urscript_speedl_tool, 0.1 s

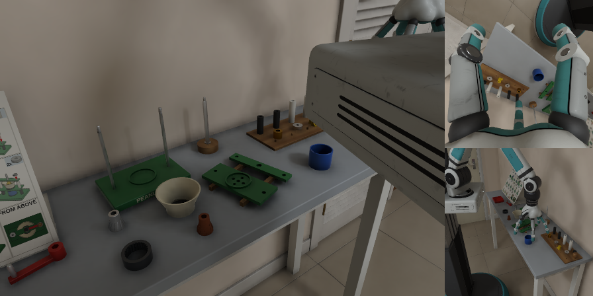R 411 195 706, 0 100 0, -97 0 -25, 158, tips 0 -90 147, 85 -28 147, 53 73 147, -53 73 147, -85 -28 147. Base. Camera 1288, -2 49 87, 100 4 0

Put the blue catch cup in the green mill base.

speedl(in_tool([-0.002, -0.008, 0.005, 0.00, 0.00, 0.00]), a=5)
rq_move(0)
set_thumb([0.000, 0.000, 0.000])
set_index([0.000, 0.000, 0.000])
set_middle([0.000, 0.000, 0.000])
set_ring([0.000, 0.000, 0.000])
set_little([0.000, 0.000, 0.000])
set_base([0.034, -0.093, 0.48])
